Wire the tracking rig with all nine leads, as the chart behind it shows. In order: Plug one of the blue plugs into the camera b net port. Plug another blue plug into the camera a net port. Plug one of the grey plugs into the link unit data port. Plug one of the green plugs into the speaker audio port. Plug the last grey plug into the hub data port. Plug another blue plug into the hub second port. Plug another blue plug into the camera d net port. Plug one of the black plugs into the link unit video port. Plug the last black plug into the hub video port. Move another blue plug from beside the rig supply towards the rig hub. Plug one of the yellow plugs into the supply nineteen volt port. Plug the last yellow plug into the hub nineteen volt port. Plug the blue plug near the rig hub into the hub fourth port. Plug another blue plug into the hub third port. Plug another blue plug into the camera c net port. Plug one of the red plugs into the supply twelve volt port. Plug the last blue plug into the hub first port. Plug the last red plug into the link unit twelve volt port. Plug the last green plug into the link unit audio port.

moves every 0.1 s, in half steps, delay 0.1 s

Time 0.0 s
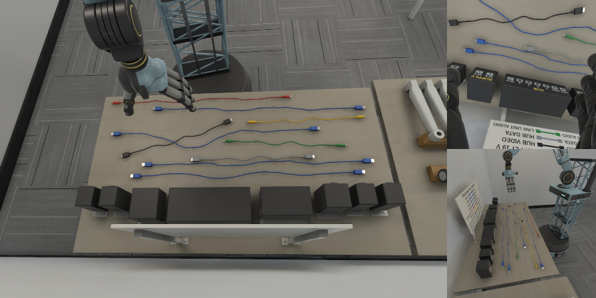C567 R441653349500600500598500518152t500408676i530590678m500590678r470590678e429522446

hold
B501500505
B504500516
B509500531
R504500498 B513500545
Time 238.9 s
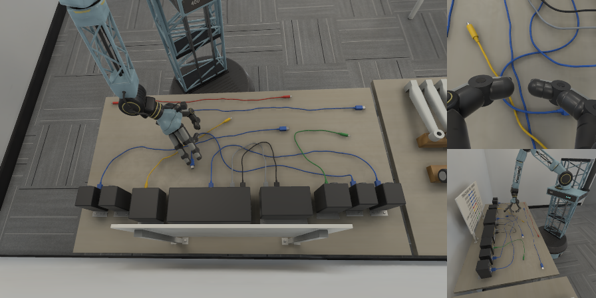C567 R459722360567574494503489401015t500479658i530623658m500518661r470625657e417561400

R561520546503448500500
R561522546503450500500
R559522545501454501500
R552520538501464501500e550518477
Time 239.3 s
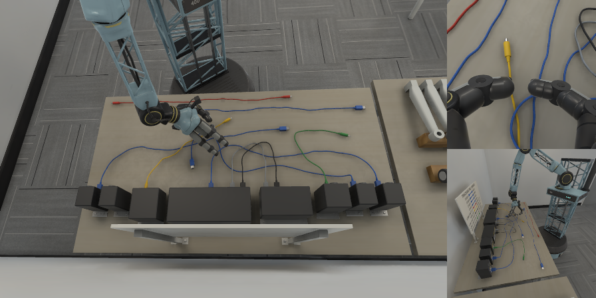C567 R471727371564574520540490409015t500479658i530623658m500518661r470625657e429565393

R537514528500476500500
R521508516500486500500
R510504506
R504502501
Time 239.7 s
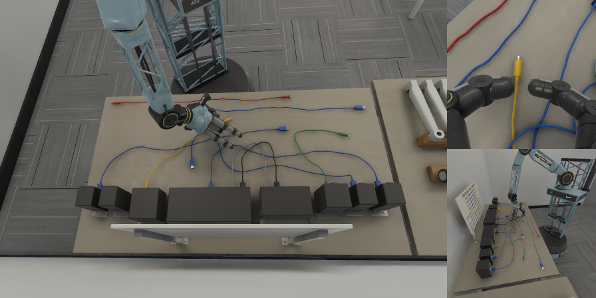C567 R479729376560574530555490417015t500479658i530623658m500518661r470625657e437568390

hold
hold
R507512507500502500500
R513524512501504499500
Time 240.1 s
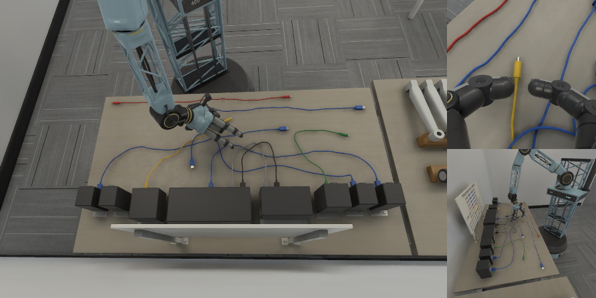C567 R479730376560574530554490417015t500479658i530623658m500518661r470625657e438568390

R518540513503506500500
R518546513500506500500e489538482
R513538509e485532487
R504524504500502500500e491522492
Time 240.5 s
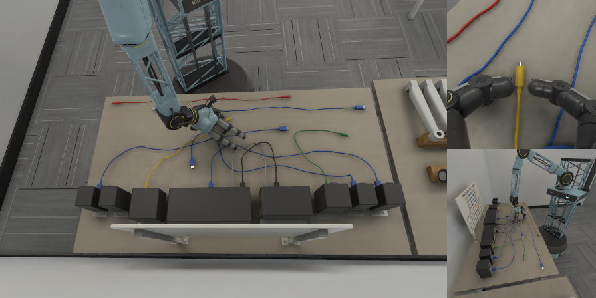C567 R483739380561574528551490415015t500479658i530623658m500518661r470625657e436576386

R500512500
hold
Rt500503500m500496499
Rt500505500m500494499
hold
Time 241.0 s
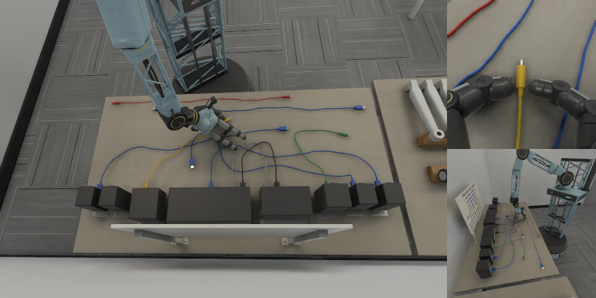C567 R483740380562574528551490414014t500480658i530623658m500517661r470626655e435577386

Rt500504500m500495500
Rt500503500m500495500
Rt500499500m500499500
Rt500504497i500499500m500492495r500495504
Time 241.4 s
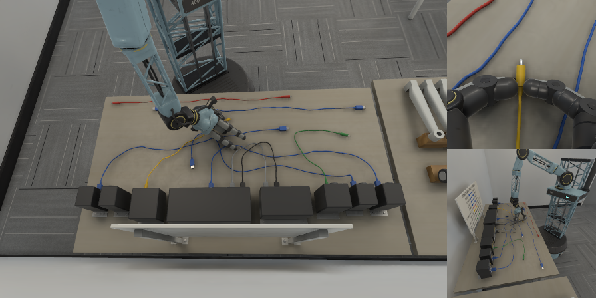C567 R483740380561574528551490415005t500484658i530623658m500512660r470626656e435577386

Rt500509494i500496503m500483489r500493506
Rt500514491i500493506m500478484r500493506
Ri500493505r500493506
Rt500515491i500494504m500476484r500493506
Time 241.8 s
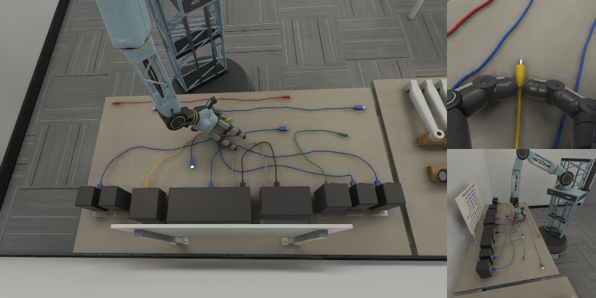C567 R483740379562574527551489415004t500484657i530616664m500511660r470625656e435577386

Ri500495504
Ri500492505r500493506
hold
hold
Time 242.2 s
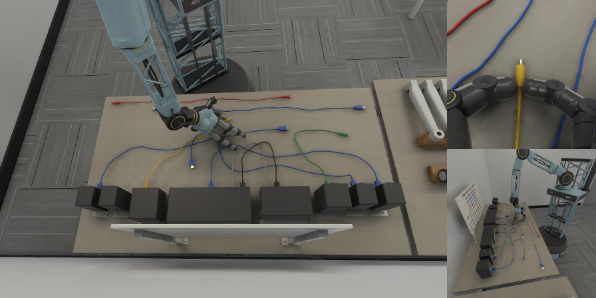C567 R483740379562574527551489415004t500484658i530609669m500511660r470625657e435577386

Ri500496502r500493506
Ri500496502
Ri500495502
hold
R501500501i500496502
R501496501i500495502
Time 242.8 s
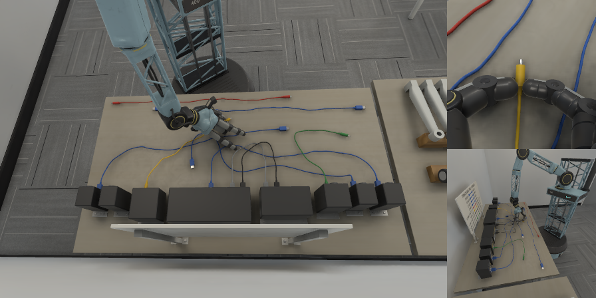C567 R483740379562574527551489414004t500484658i530599674m500511660r470624657e435577386

R500492503
R500488503r500492506
R499480501t500516491r500492506
R495472503501504501500t500515491m500477485r500492506
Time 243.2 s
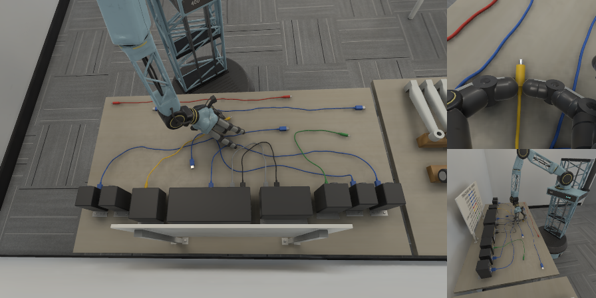C567 R483738380561574528551490414004t500484658i530594676m500511660r470616664e436574387

R482472505500516500500t500511494i500498501m500482490r500492505
R465480512500534500500t500508496i500497501m500487493r500492505e431474530
R457488515500546500500t500508495i500498501m500486492r500492505e404480538
R457492515500548500500i500501500r500492505e395488543
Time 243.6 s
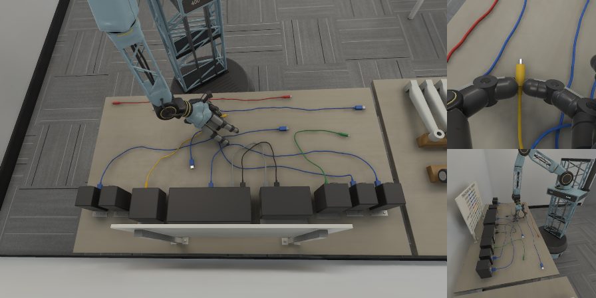C567 R478733381565574516535491407004t500484658i530592677m500511661r470608669e429569391

R460496515500548500500t500508495i500501500m500487492r500492505e392496546
R462498512497550500500t500509495m500486491r500491504e392500549
R462498509497548500500m500485491r500493503e394506553
R465496506499544501500t500511493i500501499m500483489r500495502e407508554
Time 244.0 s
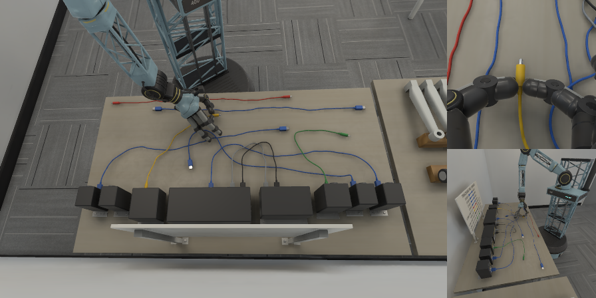C567 R469733383566575491498490401004t500484658i530593677m500511661r470598675e407568400

R467496500500542500500t500509495i500500499m500485491r500497501e429508544
R472496499499540499500t500511493m500483489r500498501e459502528
R470496495499542501500t500512492i500501500m500481487r500499500e508492500
R465496491499546501500t500514492m500478486e548482476
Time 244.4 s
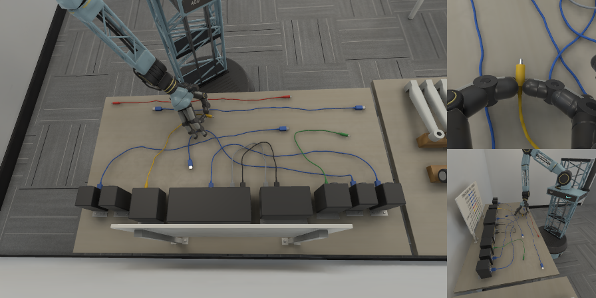C567 R462732383560574471467490406004t500484658i530593676m500511661r470594676e392569409

R462494485499550501500t500515491m500476484r500501500e547486477
R455494484499554501500t500516490m500475483
R448492483497556503500
R447492482499554504500
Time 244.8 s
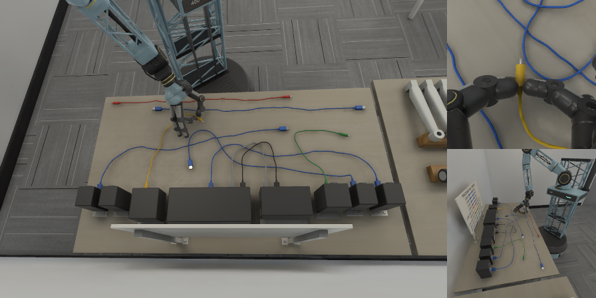C567 R452730379544575450434490426004t500484659i530595676m500511661r470595676e399566406

R453488463500546503500
R460478430499538501500
R469472405499536501500
R473470398499540501500
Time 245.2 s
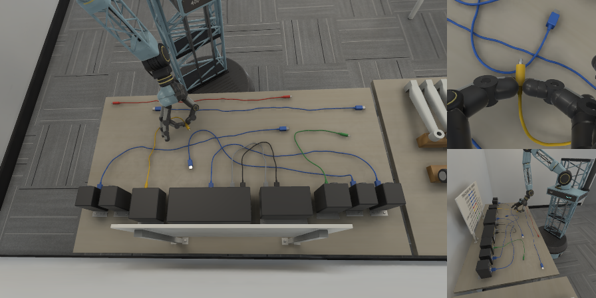C567 R442727368525575439414489451004t500484659i530595676m500511661r470595676e402562406

R480472396499544501500
R490478394500546503500
R504486394500546503500
R513488392497546503500
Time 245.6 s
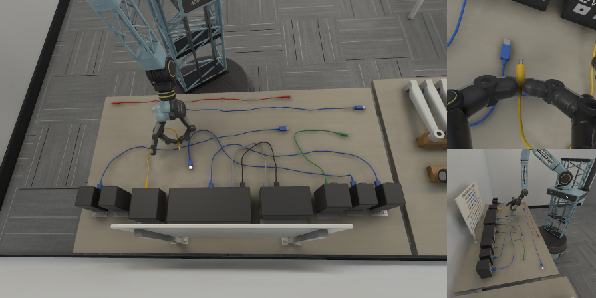C567 R437722346504576435402489481004t500484659i530595676m500511661r470595676e416556404

R516492389497544503500
R520498387500540503500
R520516403500532503500
R514542433
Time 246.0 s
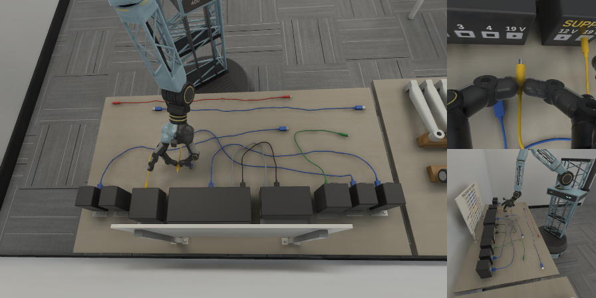C567 R440722323484576437401489512004t500484659i530595676m500511661r470595676e438557396

R508554461499506501500
R504542477
R503522484
R502508489t500514490i500499500m500477484r500499500
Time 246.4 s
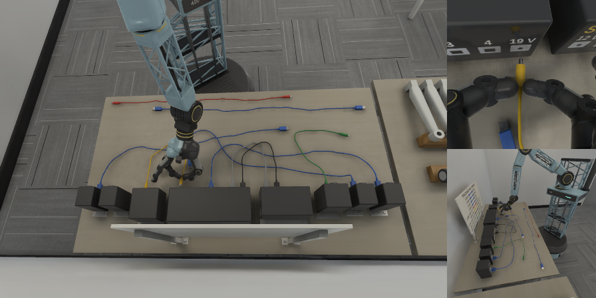C567 R441732315480576438402488517004t500484659i530595676m500511661r470595676e445568389

R498502493t500511493i500497501m500482488r500497501
R498500496t500508495i500497501m500487492r500496501
Ri500499500r500499501
Ri500501500r500501500
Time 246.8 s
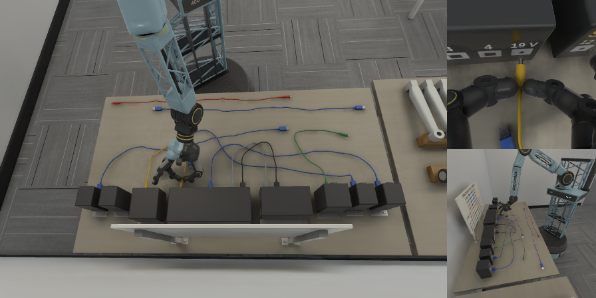C567 R441732314480575437402488517004t500484659i530592677m500511661r470592677e446569388

hold
R500496500497498500500
R497494497496496502500
R497496495496498502500
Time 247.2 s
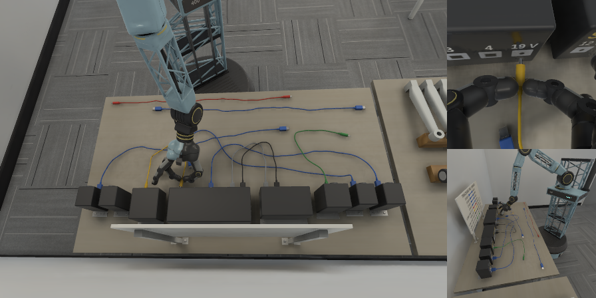C567 R441732313480574436402488516004t500484659i530594677m500511661r470593677e445569388

R498498493
R500500494
R500500494
R500500494
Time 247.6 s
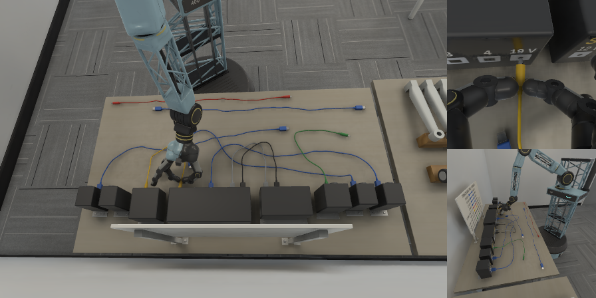C567 R440731312480574435402488516004t500484659i530593677m500511661r470593677e445570388

hold
R498498496i500501499r500501499
R495498493
R494498492
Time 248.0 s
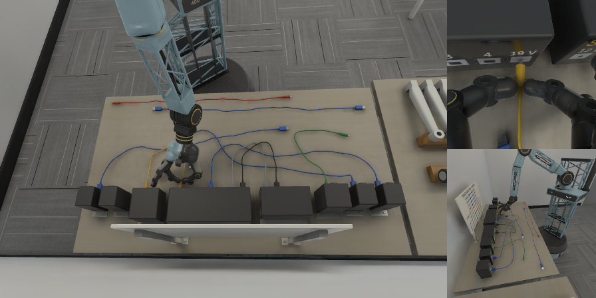C567 R440731312480574435402488516004t500484658i530594677m500511661r470593677e445570388

R495498490t500510494m500484490r500501500
R495498488t500511493m500482488
R496498486t500513492m500479486
R495500485t500514491m500477484
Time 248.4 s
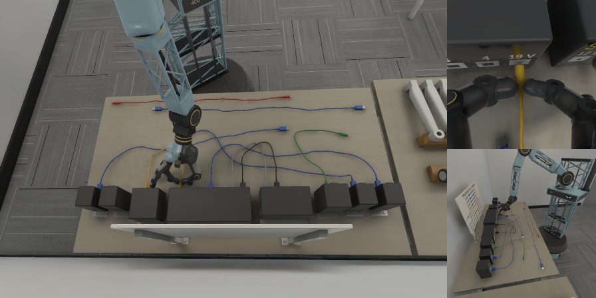C567 R440731311480574435402488516004t500484658i530594676m500512661r470595676e444570388

R495500482t500515490m500475482
R496500480
R496500480
R498500487t500515491
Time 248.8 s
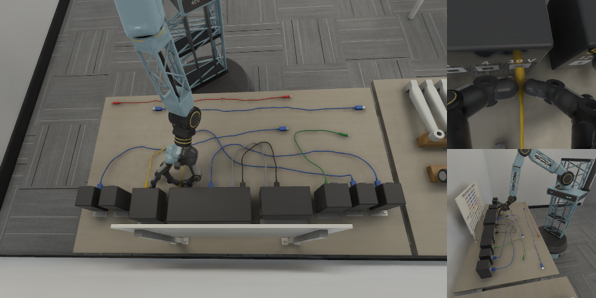C567 R440732309480574435402488516004t500484658i530595676m500512661r470594676e444570387

R497498497
R497498500
R499498501
hold
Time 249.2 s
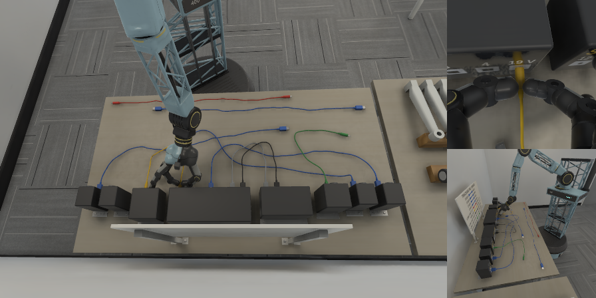C567 R440731309480573435402488516004t500484658i530595676m500511661r470594676e445570387

hold
Rt500508496m500486492
Rt500500499m500499500
Rt500499500m500501500
hold
Rt500499500m500502500
